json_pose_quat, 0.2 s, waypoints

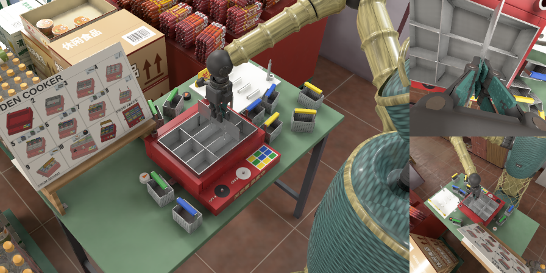R 681 -186 176, 0 0 -100, -13 -99 0, 1. Base. Camera 79 664 1233, 41 -52 -75, -79 -61 0
{"arm": {"position": [0.681, -0.186, 0.176], "rotation": [0.001, -0.998, 0.066, 0.001], "gripper": 0.001}, "base": [0.000, 0.000, 0.000]}

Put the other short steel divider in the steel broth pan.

{"arm": {"position": [0.681, -0.186, 0.154], "rotation": [0.000, -0.998, 0.068, -0.001]}, "base": [0.000, 0.000, -0.001]}
